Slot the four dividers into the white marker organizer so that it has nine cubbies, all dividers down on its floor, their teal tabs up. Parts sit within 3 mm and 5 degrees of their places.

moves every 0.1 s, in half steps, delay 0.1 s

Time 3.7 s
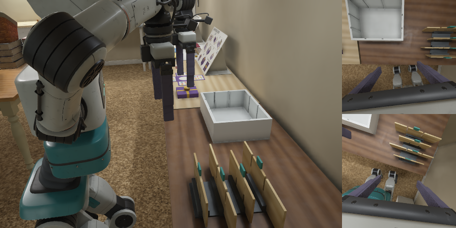C526 R492572406500600500522500402128e465517338 L510578477500600500522500402128e461524533

hold
B502500496
B505500484
B511500468
B516499454
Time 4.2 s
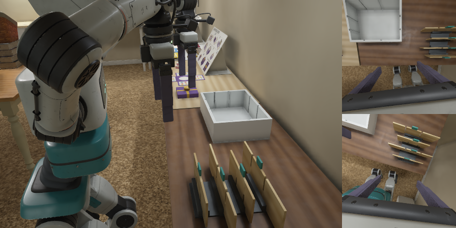C526 R493572404500600500518500402128e464517337 L513578474500600500519500402128e464524532

L502502497 B520499443
R499500497 B522499435
B523499431
B524498431
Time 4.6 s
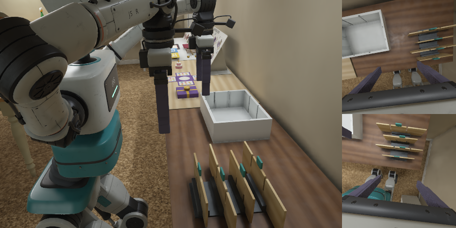C526 R493572390500600500500500400128e454517330 L526578455500600500501500400128e487524522

B523498435
B520499442
R500500500 B515499453
L499498502 B511500467
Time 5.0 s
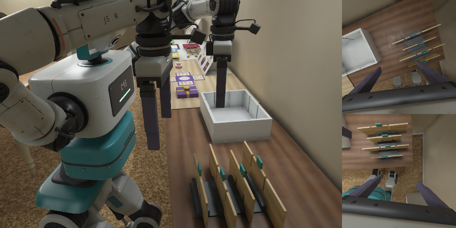C526 R491572374500600500480500402128e438517323 L537578431500600500480500402128e515524502

B506500483
R501500503 L501500503
R501500503
hold
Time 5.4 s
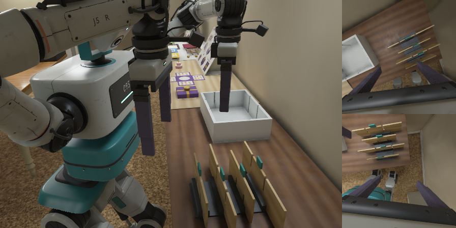C526 R491572372500600500477500403128e436517322 L538578428500600500477500403128e518524499

L500500500
hold
hold
R497500489 L499502495500506500460
R495500474 L498506487500514500460
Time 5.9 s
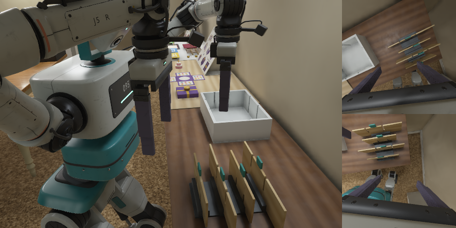C526 R491572372500600500477500403128e436517322 L538578428500600500477500403128e518524499

R486500445 L494520466500534500460
R479500418 L489538447500554500500
R475500400 L486564429500574500460e517534440
R476500395 L486582417500586500460e515544430
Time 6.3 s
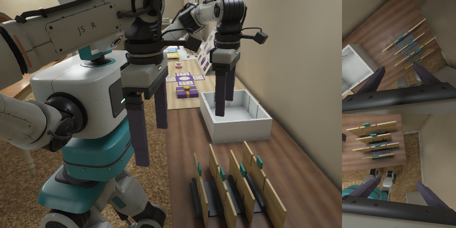C526 R488572361500600500477500403128e430523316 L536582421500600500453500411090e520527493

R475500397e456552472 L483590414500592500460e515554423
R477500405e454534487 L483590414498590499461e511558423
R482500432e464514498 L486582425498578499500e502552434
R488500461e478504501 L489570440498564499500
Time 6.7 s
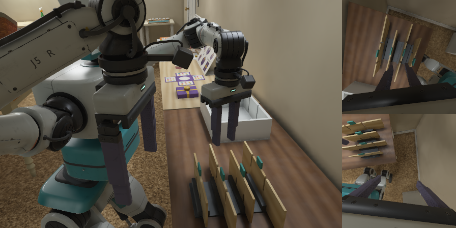C526 R483572339500600501477501403128e420535310 L533601403499600501408500460034e523538477

R496498484e489498503 L493546464498542499500
R499498495 L497522482498520499500
L500508493
R500500500
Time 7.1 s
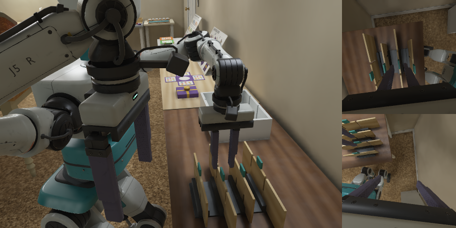C526 R481572333500600500477500403128e417536310 L531612394499600501400500493034e522545468

hold
hold
L500514500
L502530501
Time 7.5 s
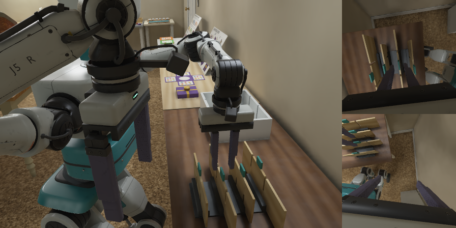C526 R481572333500600500477500403128e417535310 L531613393500600500400500493034e523546468

L502542501
L500544500
L500536500
L500524500
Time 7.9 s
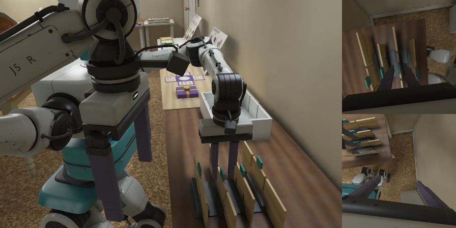C526 R481572333500600500477500403128e417535310 L532621393500600500400500493034e524550468

L500512500
hold
hold
L500500500500502500466
hold
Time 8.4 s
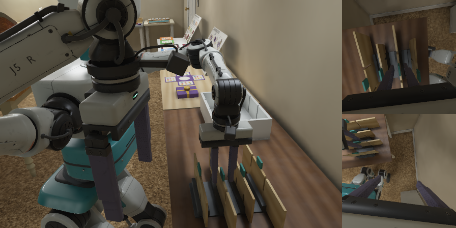C526 R481572333500600500477500403128e417535310 L532624393500600500400500493034e524552468

hold
hold
hold
hold
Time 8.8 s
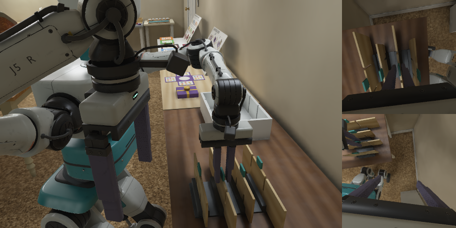C526 R481572333500600500477500403128e417535310 L532624393500600500400500494009e524552468

hold
hold
L500484500
L500466500
L499432502e490460501
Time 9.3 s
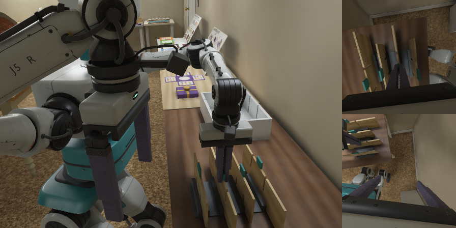C526 R482572333500600500477500403128e417535310 L532623393500600500400500494005e524551468

L501404505500496500500e485446505
L507390520501484498500e486446515
L512396542500468500500e493448535
L525420572500446500500e503454567
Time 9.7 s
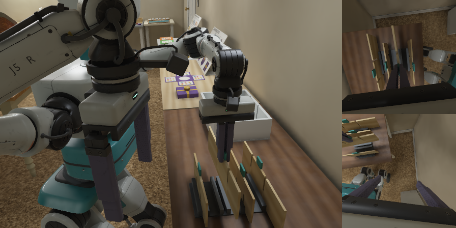C526 R481572333500600500477500403128e417535310 L532604396500600500401500488005e522541470

L534450601502428501500e511466592
L538478617502418501500e512478607
L539494623502412501500e506484612
L540500626502410501500e498490610
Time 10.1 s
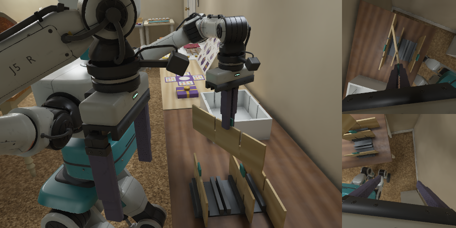C526 R481572333500600500477500403128e417535310 L540592419501600500424500435005e523533495

L540502626503408502500e489494605
L540502626503408502500e483498599
L540500626503410499500e478498594
L540500626504410498500e473502589
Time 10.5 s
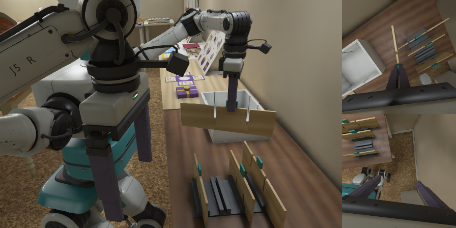C526 R481572333500600500477500403128e417535310 L548592447500600501484501401005e519532518

L540500626503410499500e471506581
L540500626504410500500e469508572
L540500626505408499500e469508565
L541498624505408496500e468510558
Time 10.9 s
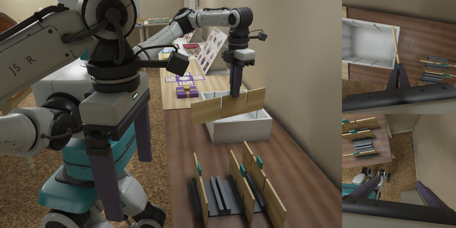C526 R481572333500600500477500403128e417535310 L555592471499600502543502410005e514533532

L541498624505410496500e470512552
L541500624505412496500e475514543
L538500620505414496500e477512535
L532508603505424496500e482512527
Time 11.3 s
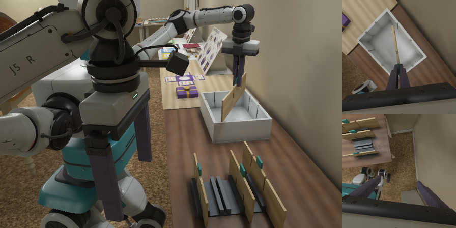C526 R481572333500600500477500403128e417535310 L564592499499600505591502459005e507536543

L526516582505440496500e489512519
L516520551504464498500
L509518524501484498500
L503512506501494498500
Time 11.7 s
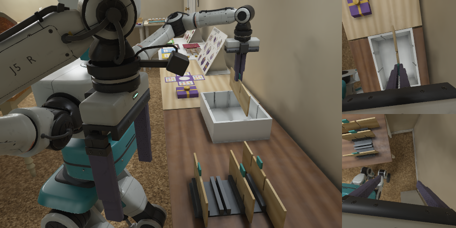C526 R481572333500600500477500403128e417535310 L569595518499600507600501505005e505539548

hold
hold
L500498500
hold
L501504498
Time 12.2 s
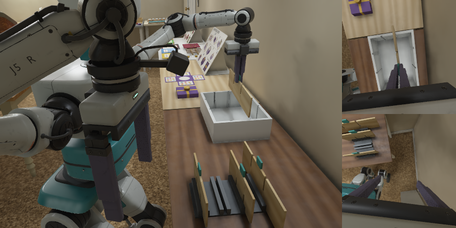C526 R481572333500600500477500403128e417535310 L570596518499600507600500507005e504539549

L502510497
L503516499
L501520503
L500522504
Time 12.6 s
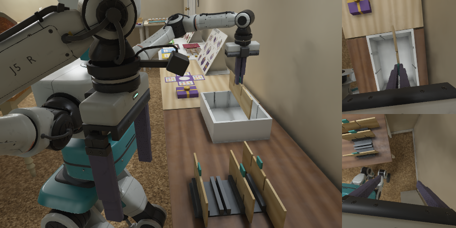C526 R481572333500600500477500403128e417535310 L570600518499600507600500506005e505541549

L500524504
L498522503
L498522503497500501500
L501524503496500500500
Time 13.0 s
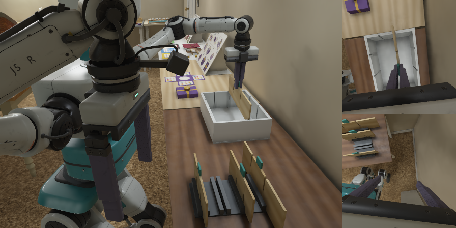C526 R481572333500600500477500403128e417535310 L570604519499600507600500506005e505542550

L501530503493500500500
L500532504491500499500
L501534503491500499500
L499538502
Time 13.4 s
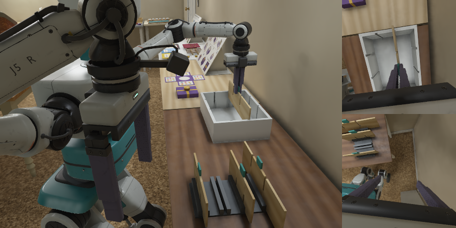C526 R481572333500600500477500403128e417535310 L570612520500600501600500506005e503547553

L500542500498500499500
L500542500
L500540500
L500530500
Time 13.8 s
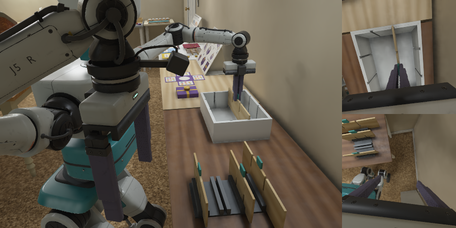C526 R481572333500600500477500403128e417535310 L570621520500600500600500506005e503551554

L500520500
hold
L500502500
hold
hold
L500504500500500500517
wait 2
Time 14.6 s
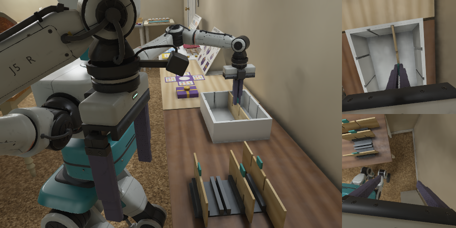C526 R481572333500600500477500403128e417535310 L570624520500600500600500506005e503551555

hold
L500502500
hold
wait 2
L500484500500500500512
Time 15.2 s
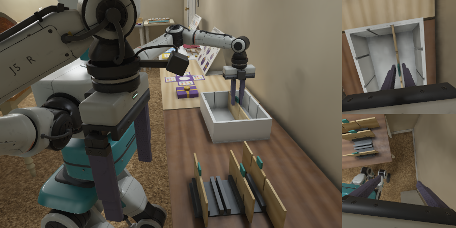C526 R481572333500600500477500403128e417535310 L570624520500600500600500506022e503552555

L499464497500502500500
L498440487500510500500
L497428470500524500500
L495446441500546500500
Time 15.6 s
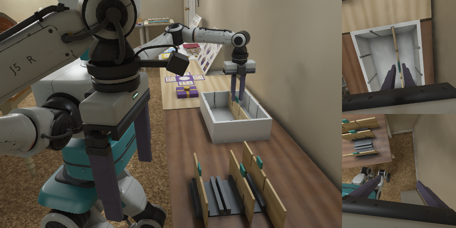C526 R481572333500600500477500403128e417535310 L570617519500600500600500503022e503550554

L491476416502566501500
L491494397502580501500
L491500386499588502500e538480448
L488500382499592502500
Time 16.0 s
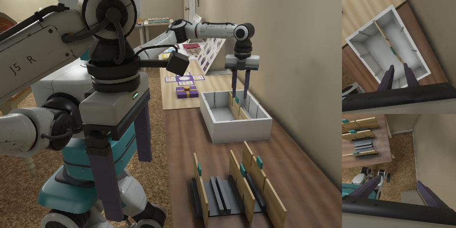C526 R481572333500600500477500403128e417535310 L568609498500600500587500450034e511544544

L488500382500594500500
L490500383498594499500
L490500383498592499500e537494425
L490500383499592502500e534494418
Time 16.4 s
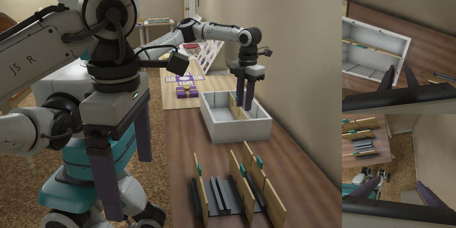C526 R481572333500600500477500403128e417535310 L566609475500600501541501409034e518543533

L489500380499592502500e531498412
L488500382498592499500e528504410
L490500383498594499500e520506407
L490500383498594499500
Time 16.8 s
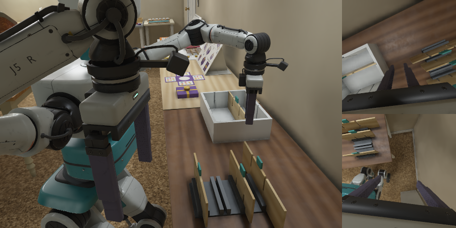C526 R481572333500600500477500403128e417535310 L564609446500600501463501407034e527543507

L490500383498592499500
L490500383498592499500
L490500387498590499500e492516391
L491504402498578499500e485514403
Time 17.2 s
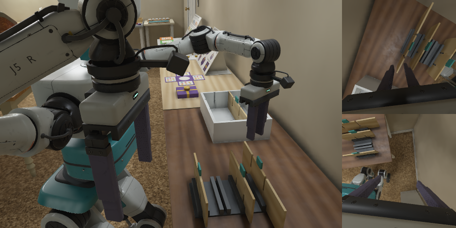C526 R481572333500600500477500403128e417535310 L562609423499600501416500446034e528546489

L493508422499562497500e481510417
L499512451499540497500
L501516475498520499500
hold
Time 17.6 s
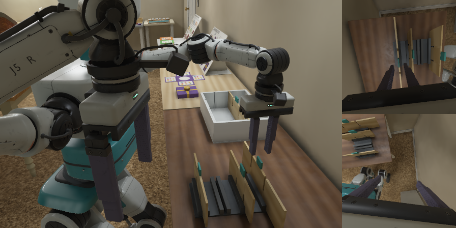C526 R481572333500600500477500403128e417535310 L561611405500600501400500492034e524550470

hold
L502500501499500497500
hold
L500500500500500500500
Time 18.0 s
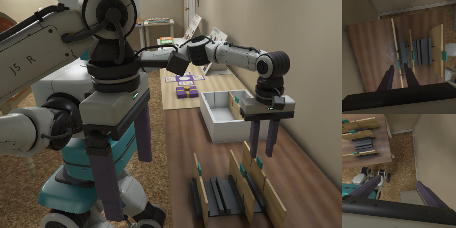C526 R481572333500600500477500403128e417535310 L561612405500600500400500494034e525550471

hold
hold
L500516500
L500532500
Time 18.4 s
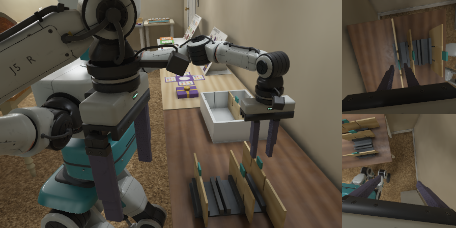C526 R481572333500600500477500403128e417535310 L561613405500600500400500494034e525550471

L500542500
L500542500
L500536500
L500524500
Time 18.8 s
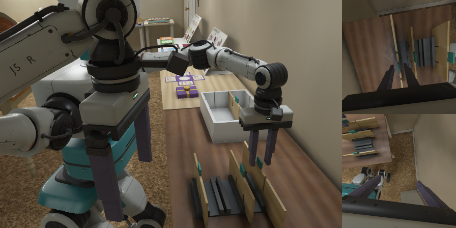C526 R481572333500600500477500403128e417535310 L561620405500600500400500494034e526554471

L499512502
hold
hold
L501500498500500500466
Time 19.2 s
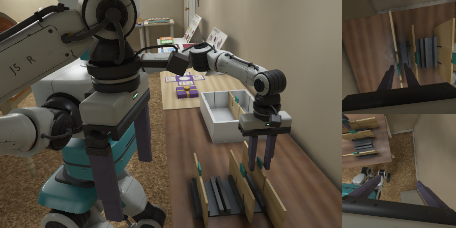C526 R481572333500600500477500403128e417535310 L561624405500600500400500494034e526555472

hold
L500500500
hold
hold
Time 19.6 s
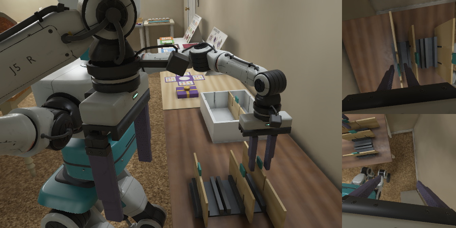C526 R481572333500600500477500403128e417535310 L561624405500600500400500494024e526556471

hold
hold
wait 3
L500486500
L500468500
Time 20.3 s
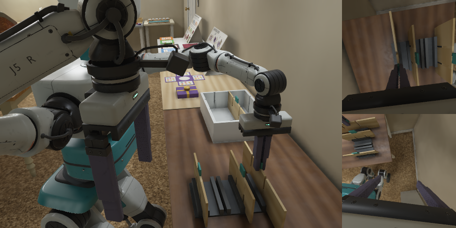C526 R481572333500600500477500403128e417535310 L561624405500600500400500494005e526556472

L500438500
L500410504e487454495
L499396518e487444506
L497398537e494446526
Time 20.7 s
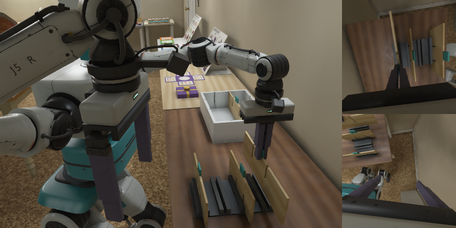C526 R482572333500600500477500403128e417535310 L561611405500600500400500494005e525549471

L494418569e505454566
L493442595e512466598
L494470617e513482619
L492492628e507490627
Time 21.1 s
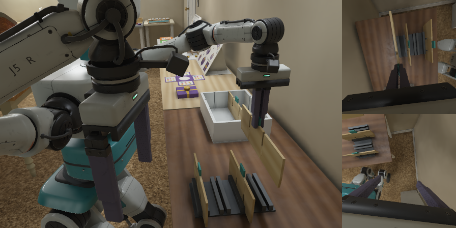C526 R481572333500600500477500403128e417535310 L560592422501600500400501494005e526538492

L490500631503500502500
L490502631
L490502631
L490500631503500502500e471512608
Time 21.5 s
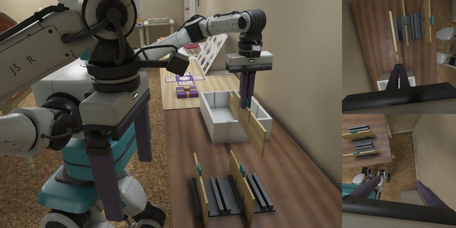C526 R481572333500600500477500403128e417535310 L558592447501600501400501494005e524539513

L492500632e464512602
L490502631503500502500e458518596
L492502632506500501500e452520590
L492500632
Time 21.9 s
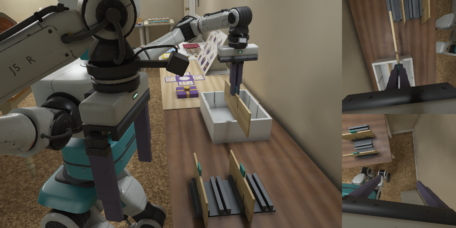C526 R481572333500600500477500403128e417536310 L555592476500600502400501494005e516542536

L491500629504500500500
L493502623504500500500
L494510605
L494520582506500501500
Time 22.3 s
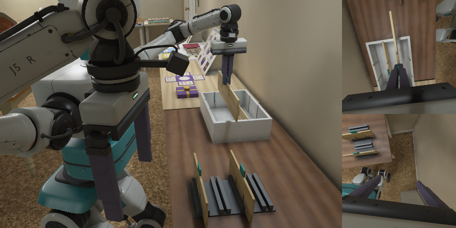C526 R481572333500600500477500403128e417535310 L553592507500600505400501494005e502550556

L496522551
L499518525
hold
L502502501
